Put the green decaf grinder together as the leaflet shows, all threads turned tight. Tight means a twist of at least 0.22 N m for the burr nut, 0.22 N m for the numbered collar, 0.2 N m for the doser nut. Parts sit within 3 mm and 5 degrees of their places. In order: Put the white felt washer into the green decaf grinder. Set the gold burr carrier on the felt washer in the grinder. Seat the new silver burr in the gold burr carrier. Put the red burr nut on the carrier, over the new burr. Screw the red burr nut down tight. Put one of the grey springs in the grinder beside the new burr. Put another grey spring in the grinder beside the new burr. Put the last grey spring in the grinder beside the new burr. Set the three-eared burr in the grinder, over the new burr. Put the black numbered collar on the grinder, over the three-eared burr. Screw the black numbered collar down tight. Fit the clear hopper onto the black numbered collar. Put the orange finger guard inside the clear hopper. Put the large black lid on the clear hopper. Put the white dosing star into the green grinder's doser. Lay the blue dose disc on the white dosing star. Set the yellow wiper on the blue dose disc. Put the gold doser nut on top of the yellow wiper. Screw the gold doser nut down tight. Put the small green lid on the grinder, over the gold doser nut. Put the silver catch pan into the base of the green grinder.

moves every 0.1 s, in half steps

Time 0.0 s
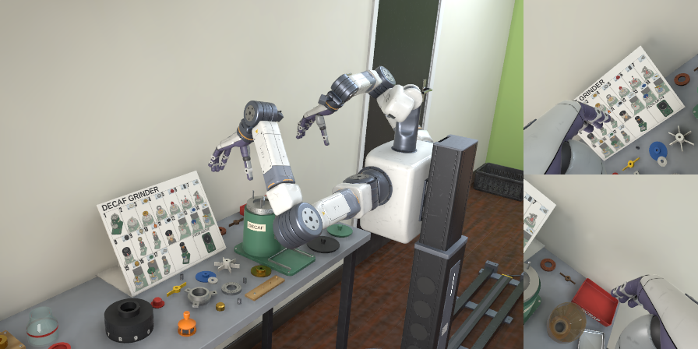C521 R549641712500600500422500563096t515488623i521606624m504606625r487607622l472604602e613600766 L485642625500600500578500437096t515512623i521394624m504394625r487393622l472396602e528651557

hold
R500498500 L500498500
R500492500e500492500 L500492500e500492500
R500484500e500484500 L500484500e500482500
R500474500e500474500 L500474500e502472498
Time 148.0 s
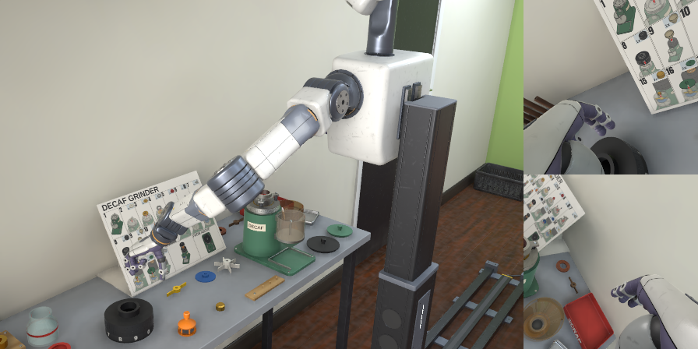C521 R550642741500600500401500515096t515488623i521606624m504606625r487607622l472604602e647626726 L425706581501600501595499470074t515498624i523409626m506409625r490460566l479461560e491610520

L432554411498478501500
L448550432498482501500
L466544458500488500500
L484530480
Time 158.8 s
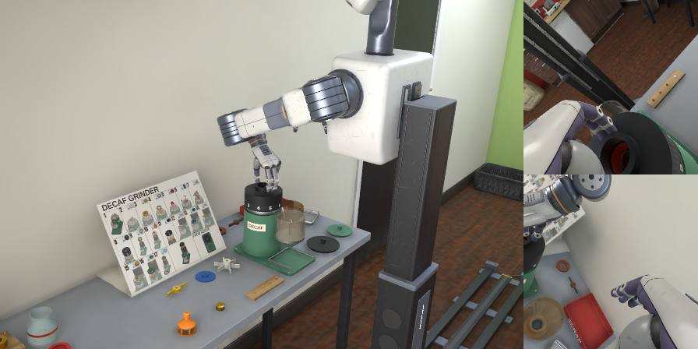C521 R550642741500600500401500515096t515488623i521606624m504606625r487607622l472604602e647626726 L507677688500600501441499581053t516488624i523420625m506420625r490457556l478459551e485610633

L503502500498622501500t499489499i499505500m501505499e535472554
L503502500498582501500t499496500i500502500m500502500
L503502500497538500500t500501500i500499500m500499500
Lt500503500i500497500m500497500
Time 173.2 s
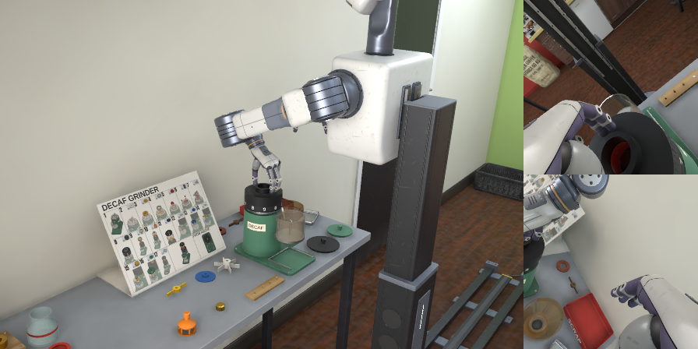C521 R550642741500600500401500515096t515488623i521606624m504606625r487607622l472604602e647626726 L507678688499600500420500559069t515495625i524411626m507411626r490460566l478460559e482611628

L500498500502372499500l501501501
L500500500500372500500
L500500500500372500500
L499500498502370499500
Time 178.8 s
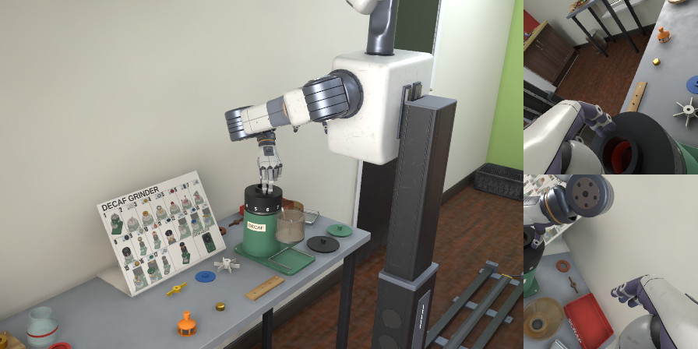C521 R550642741500600500401500515096t515488623i521606624m504606625r487607622l472604602e647626726 L508678688500600500473500596069t515495625i524412626m506411626r490461565l478460557e490610637

L498500501500372500500r500499501e451510445
L496500501500372500500r500499501
L500500500500372500500l501500501
L500500500500372500500
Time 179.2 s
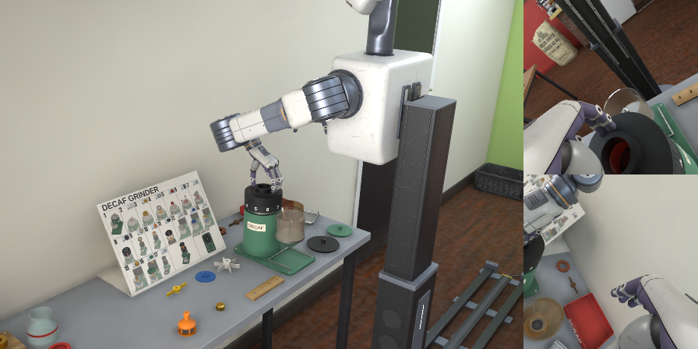C521 R550642741500600500401500515096t515488623i521606624m504606625r487607622l472604602e647626726 L507678688499600500409499542069t515495625i524412626m506411626r490460566l478460559e480613624

L500498500502372499500l501501501
L497500500502374499500
L499500498502374499500
L500500500502378499500
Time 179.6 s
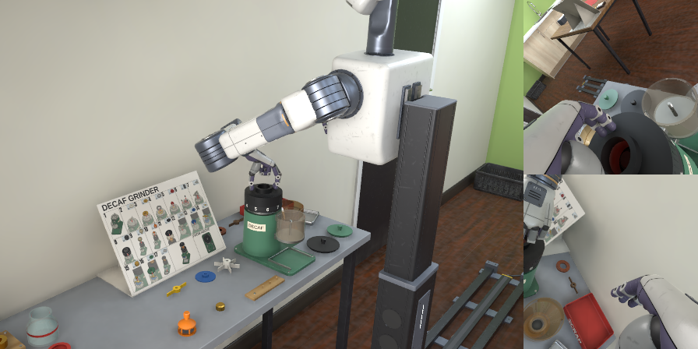C521 R550642741500600500401500515096t515488623i521606624m504606625r487607622l472604602e647626726 L507678688499600499408499460069t515495625i524412626m506411626r490460566l479461560e473620602

L503498500502382499500e512550406
L503498500503404500500e537568427
L502498499503442500500
L500498500
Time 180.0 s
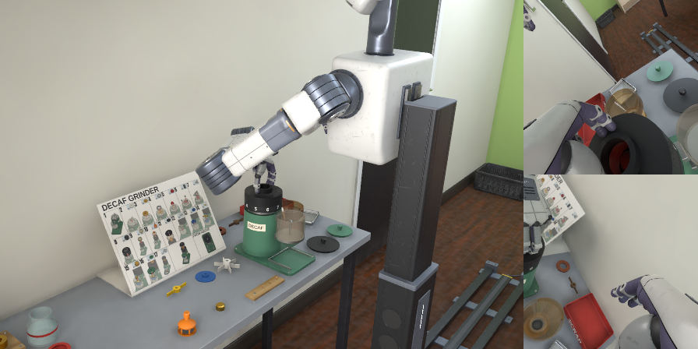C521 R550641741500600500401500515096t515488623i521606624m504606625r487607622l472604602e647626726 L507678688500600500451500413069t515495625i524412626m506411626r490460566l479461560e477629588

hold
hold
hold
L502502499t500496500i500504500m500505500
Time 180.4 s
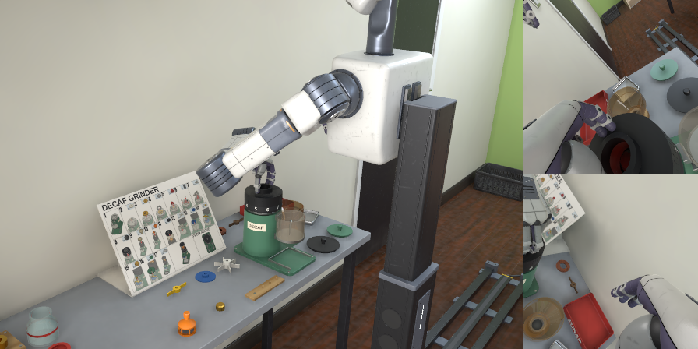C521 R550642741500600500401500515096t515488623i521606624m504606625r487607622l472604602e647626726 L507678688500600500452500412069t515495625i524412626m506411626r490460566l479461560e477630588

L500502497498502501500
L499504498t500496500i500504500m500505500
Lt500496500i500504500m500505500
Li500504500m500505500
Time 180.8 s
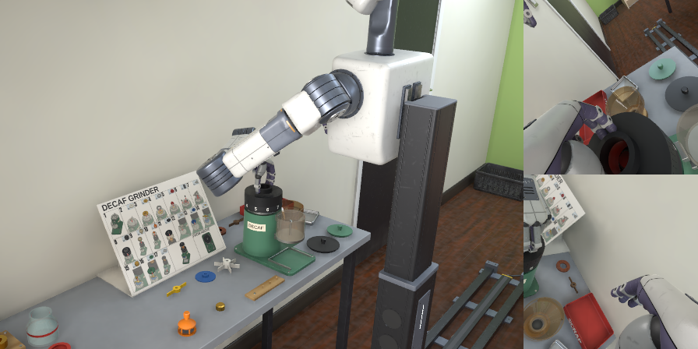C521 R550642741500600500401500515096t515488623i521606624m504606625r487607622l472604602e647626726 L507678688499600500451500413059t515491625i524417626m506417626r490460566l479461560e477630588

Lt500496500i500505500m500506500
Lt500501500i500500499m500501500
L500500500500506500500t500495500i500502500m500502499r500500499l500500499
L500500500500536500500t500490499i499504499m500505498r500500497l500500498
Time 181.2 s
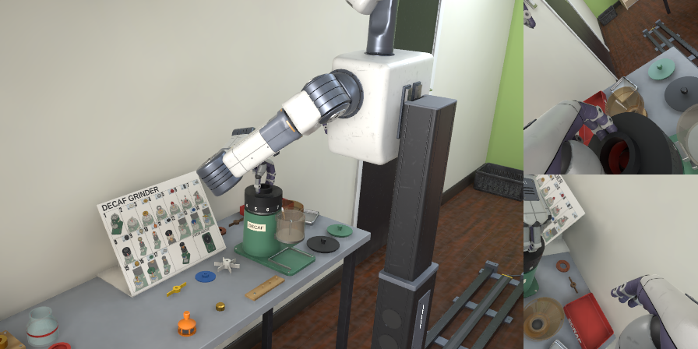C521 R550642741500600500401500515096t515488623i521606624m504606625r487607622l472604602e647626726 L507678688499600500448499414055t515489625i524418625m506419626r490460566l479461559e477630588

L502500499500570500500t501486499i499506500m500507498l501500497
L502500499500592500500t500488499r500500497
L501500502499596498500t500487499i500508500m500509499r500500497l501500497
L503500500500596500500r500500497
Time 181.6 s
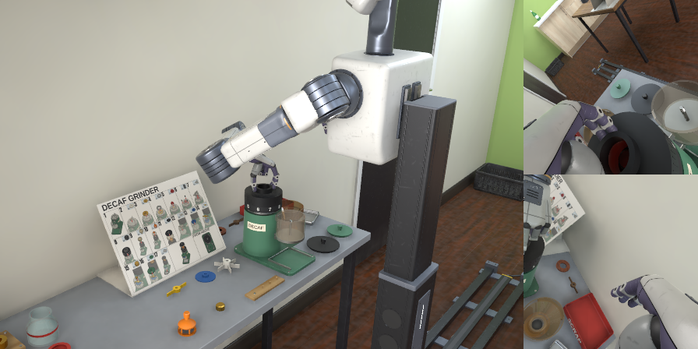C521 R550642741500600500401500515096t515488623i521606624m504606625r487607622l472604602e647626726 L507678688500600499409499458053t516488625i524420625m506420625r490460562l480461556e475625599

L503498500502590499500r500500497l500500498
L502498499502562499500i499506499r500500497l500500498
hold
L500500500500506500500m501507498r500499497l500499498
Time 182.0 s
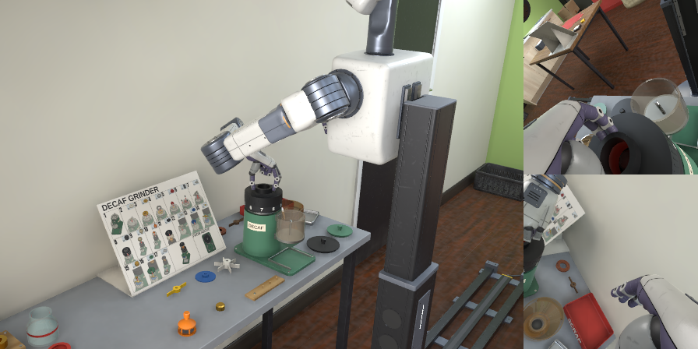C521 R550642741500600500401500515096t515488623i521606624m504606625r487607622l472604602e647626726 L507678688500600500400500492053t516489625i524420625m506421626r491460559l479461554e477622609

hold
hold
Lt499486498r499499499l500499499
L500498500500506500500t500479497i499509500m500510498
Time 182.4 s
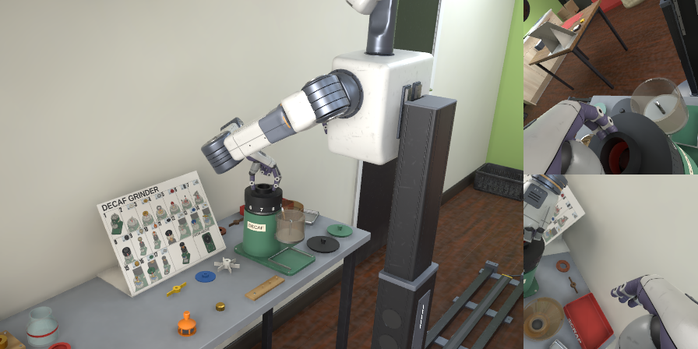C521 R550642741500600500401500515096t515488623i521606624m504606625r487607622l472604602e647626726 L507678688500600500400500492053t516489625i524420625m506421626r490459557l479460552e477622610

L500498500500516500500t500476496i499510499m500512497r499498499l500499499
L502498499500526500500t500475496i499512499m500513497l500499499
L502500499500530500500
L502500499500532500500
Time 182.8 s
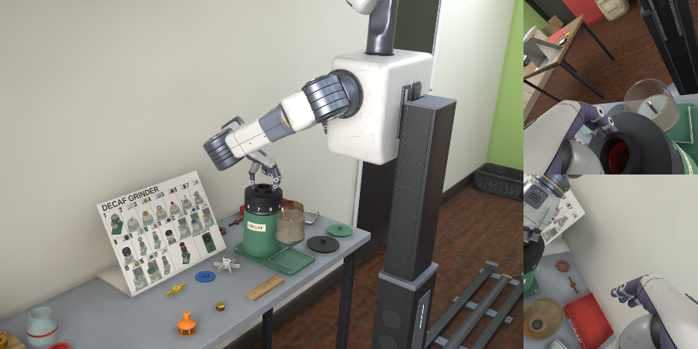C521 R550642741500600500401500515096t515488623i521606624m504606625r487607622l472604602e647626726 L507678688500600500400500509052t515488624i524421626m506421626r490457556l478458551e478621613

L500498500500532500500
L500498500500530500500
L501500502500530500500
L501500502500530500500
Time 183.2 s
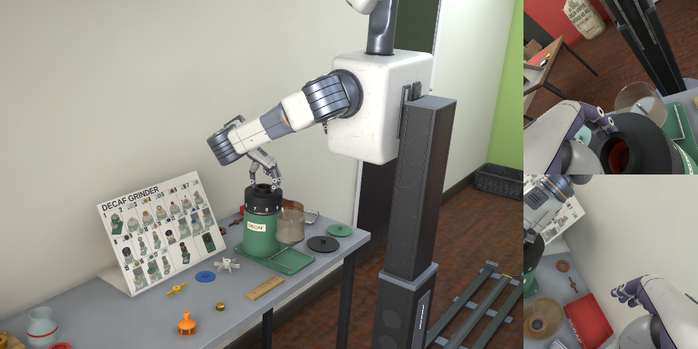C521 R550642741500600500401500515096t515488623i521606624m504606625r487607622l472604602e647626726 L507678688500600500404500529052t515488625i524421626m506421626r490457556l478458551e480619619

L500498500500532500500
L502498499500530500500
L502500499500530500500
L502500499500530500500
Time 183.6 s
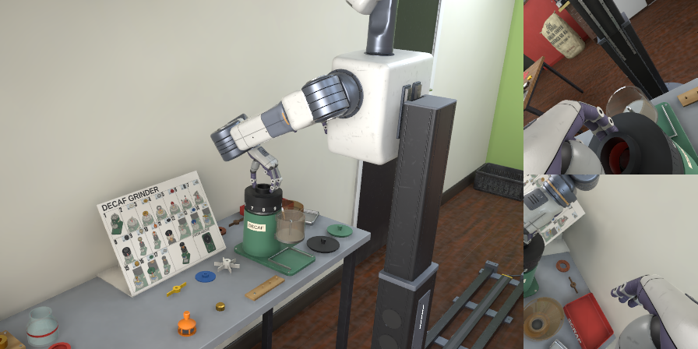C521 R550642741500600500401500515096t515488623i521606624m504606625r487607622l472604602e647626726 L507678688500600500412500548052t517488625i524421626m506421626r490457556l478458551e483618623

L500500500500532500500
L500500500500528500500
L500500500500500500500
Lt496474495
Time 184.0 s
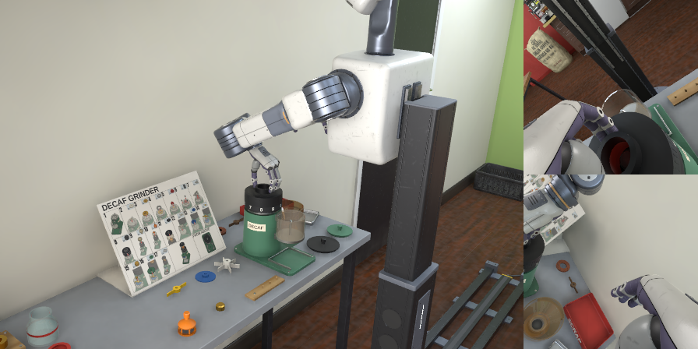C521 R550642741500600500401500515096t515488623i521606624m504606625r487607622l472604602e647626726 L507678688500600500416500555052t517488625i524421626m506421626r490457556l478458551e484617627

hold
hold
hold
L501500502500502500500
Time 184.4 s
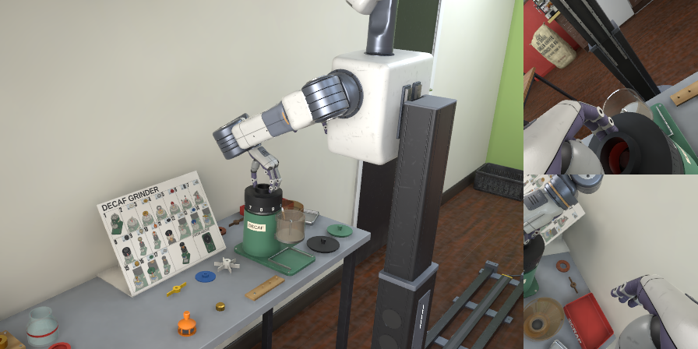C521 R550642741500600500401500515096t515488623i521606624m504606625r487607622l472604602e647626726 L507678688500600500416500554052t515488624i524420626m506421626r490457556l478458551e484617626

L500500500500512500500
L500500500500520500500
L500500500500518500500
hold
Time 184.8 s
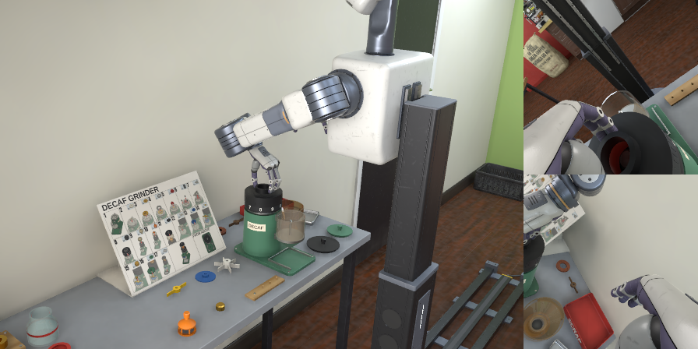C521 R550642741500600500401500515096t515488623i521606624m504606625r487607622l472604602e647626726 L507678688500600500421500561052t517488624i524420626m505421626r490457556l478458551e485616627

hold
Lt495475496i499512498
hold
Rt500499500i500502500
Rt500493497i500508496m500504498r500502499
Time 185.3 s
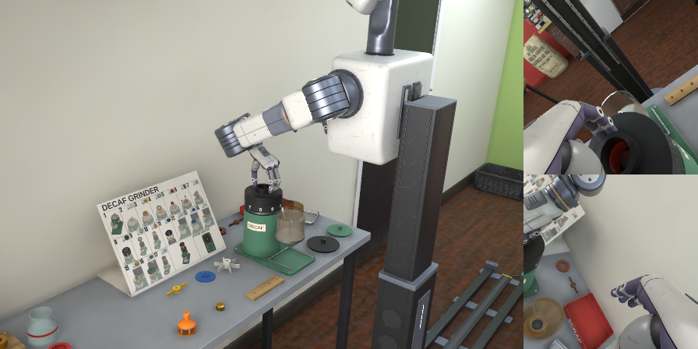C521 R550642741500600500401500515096t515488623i521606624m504606625r487607622l472604602e647626726 L507678688500600500421500561052t517488625i524420625m505421626r490457556l478458551e485616627

Rt500485492i500518490m500513493r500509495l499505497
Rt501480488i500521485m500520487r500517489l499509494
Rt498483488i500518487m500519486r500518487l498516486 Lt494475495m501512497
Rt499490491i500511490m500512490r500511491l498516485
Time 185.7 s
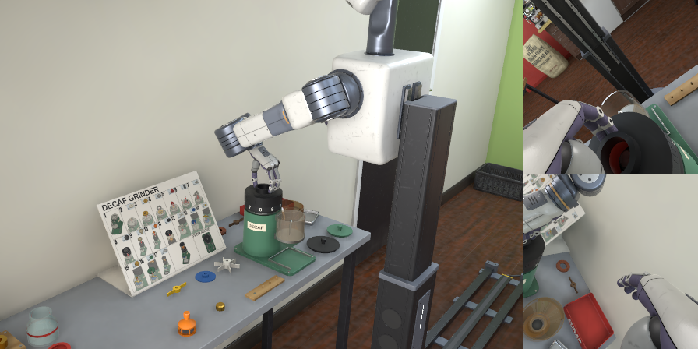C521 R550642741500600500401500515096t515468612i521625612m504625613r487622612l471613596e647626726 L507678688500600501421500561052t517488625i524420625m505421626r490457556l478458551e485616627

Rt500496494i500504495m500505495r500508493
Rr500505496l499506493
Ri500500499l500503496
R498510497500496500500t500504505i500494505m500495505r500495504l502496505 Lt497487499i500506500m501506499
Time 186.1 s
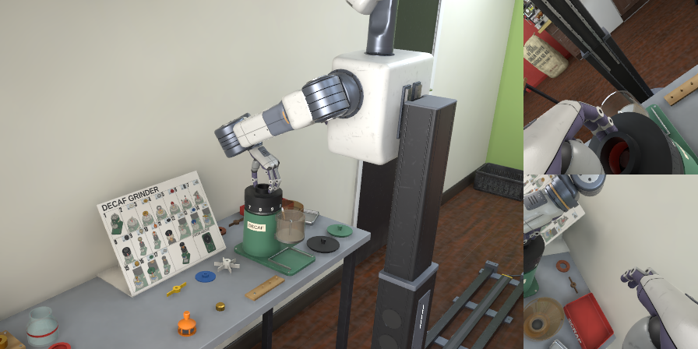C521 R550642741500600500401500515096t515464606i521629608m504630609r487630605l470623586e647626726 L507678688500600500421500561052t516488625i524420625m505421626r490457556l478458551e485616627

R491528492500490500500i500495505r500495504 Lt501500500i500501500m500501500
R482558484500476500500i500494505m500495505r500495504 Lt500502500i500498500m500498500
R473588476500460500500t500504503i500496503m500496503r500497503 L500500500t499504500i500496500m500496500
R465612469500444500500m500498501 L500490500t498506500i500493500m500491500r500501502l500501501
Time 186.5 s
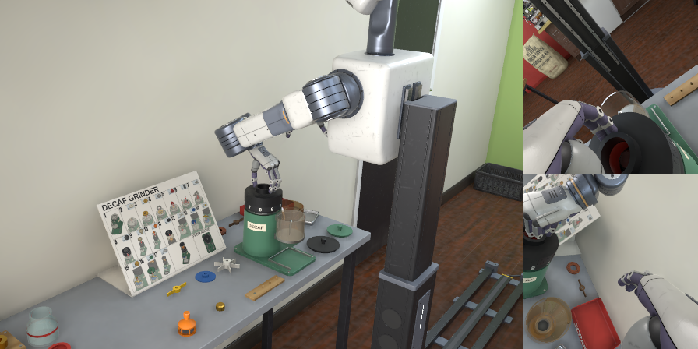C521 R547652738500600500400500500096t515469612i521623613m504624614r487625610l472618591e646629724 L507678688500600500421500562058t517491625i524418626m505419626r490457556l478458551e485616627

R462620469500434500500t500508504i500494503m500496501e461532490 L500472500r500501504l501503503
R463622470500426500500t500501500i500499500m500499500e445534493 L494460492500494500500t499502500i500497500m501496500l501502505e476482486
R465624469500422500500t500505503i500496502m500497501 L483460478500480500500t499499500r500501506e457476465
R468624469501422502500t500498499i500503499m500501500 L465470456500462500500l500500502e441484429
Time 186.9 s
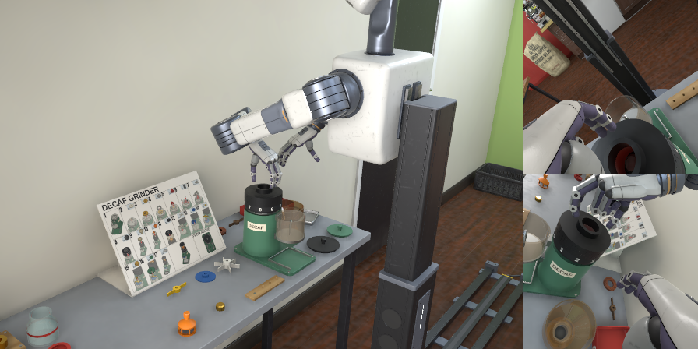C521 R540675733501600500411500454096t515473614i521619615m504621615r487623611l472618592e636635723 L506672686500600501418500558068t515495625i524413626m506412626r490459561l479461555e481613625

R466624471501424502500t500501500i500500501m500499500 L447478434500444500500r500501505l500500502e434496392
R470620473501432502500t500497498i500503499m500502500 L440486422499430498500r500500502e438506365
R474610477500442500500i500501499 L441490419499422498500r500500502l501500502e453516355
R485592484500458500500m500501500 L444492424499420498500e471518354
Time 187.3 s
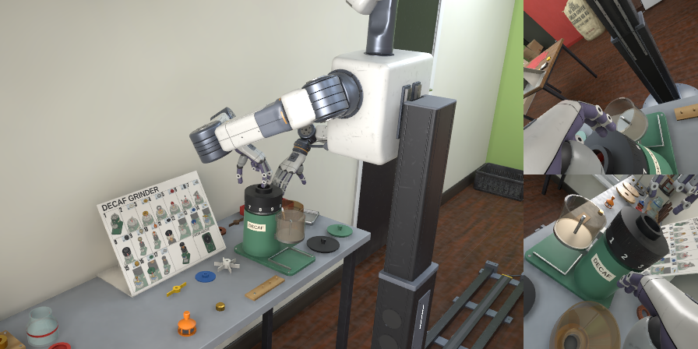C521 R534699727500600500441500419096t515473614i521621615m504622615r487623611l472618592e620641721 L496669673500600500402500518067t515494625i524413626m506412626r490459565l478461557e469614601

R492564493501472502500 L448496429500422500500l500500502e482510359
R499540498501486502500 L450496435500422500500l500500502
L453496435500422500500
L452498436500422500500
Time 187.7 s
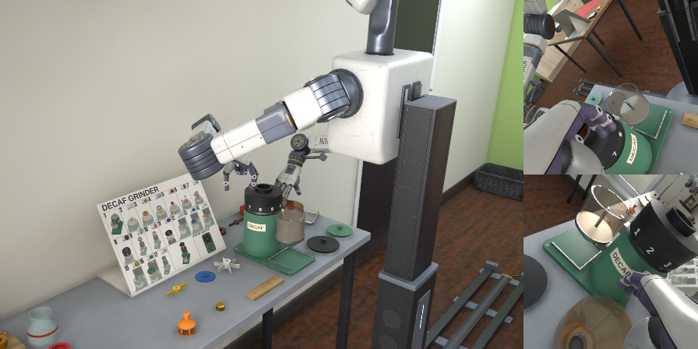C521 R533708726500600500452500412096t515472613i521621614m504622615r487623611l472618592e614642720 L486668660500600500406500466067t515494625i524413626m506412626r490459566l478461560e467614574

L452498436500422500500
L452500436500422500500
L452500436500420500500
L452500436499422498500
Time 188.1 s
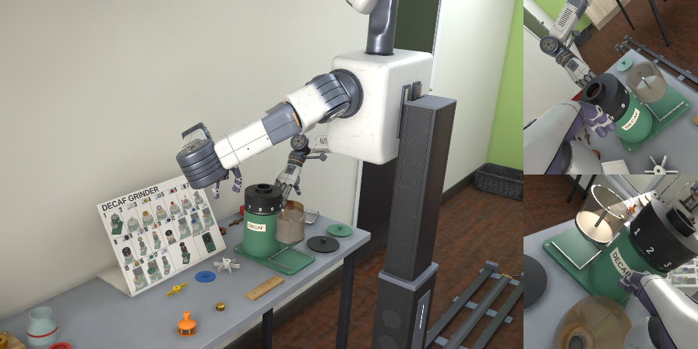C521 R533708726500600500452500412096t515472613i521621614m504622615r487623611l472618592e614642720 L476668647499600500437500423067t515494625i524413626m506412626r490459566l478461560e470610550

L450498435500422500500e525448403
L448500432500422500500
L444500427500420500500
L444502424502424499500
